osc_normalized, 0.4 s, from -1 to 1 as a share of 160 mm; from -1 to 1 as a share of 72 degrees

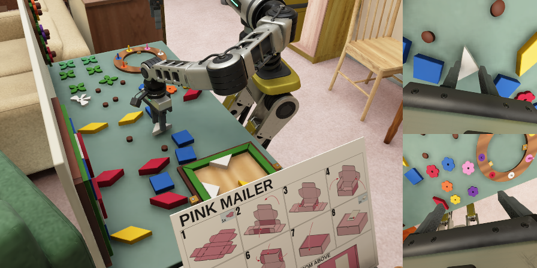R 360 -180 251, 0 0 -100, 0 -100 0, 110. L 426 184 36, 0 -1 -100, 38 -92 0, 38. Base. Camera 516 1053 731, -20 -73 -65, -96 26 0

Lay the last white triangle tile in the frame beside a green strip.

[0.000, 0.000, 0.000, 0.000, 0.000, 0.000, -1.00, -0.190, 0.215, 0.217, 0.001, 0.002, 0.133, 0.50, 0.000, 0.000, 0.000]
